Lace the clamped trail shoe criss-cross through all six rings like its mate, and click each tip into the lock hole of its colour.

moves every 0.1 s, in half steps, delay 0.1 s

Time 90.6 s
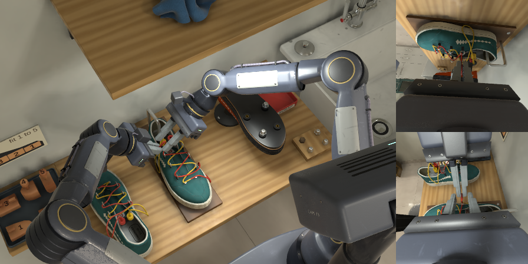C559 R475794420436567462449500586023e583725425 L473798419553579532448500586004e437717329

hold
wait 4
L501500499500500500518
hold
hold
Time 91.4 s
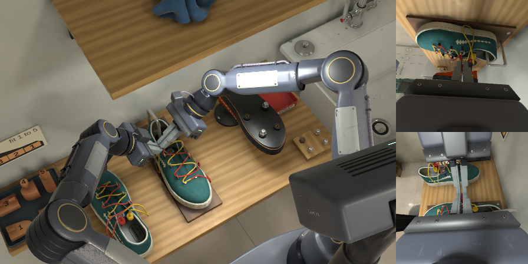C559 R475794420436567462449500586004e583725425 L473798419553579532448500586004e437717329

hold
L501498499
hold
L499494496
L492486488
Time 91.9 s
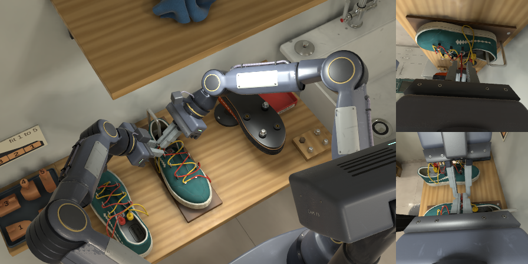C559 R475794420436567462449500586004e583725425 L473798419553579532448500586022e437717329

R511496503 L482474473501500499500
R524490513501500499500 L474462456502500496500
R543482528503500494500 L466454436502500496500
R563474543506500492500 L464454418503500494500
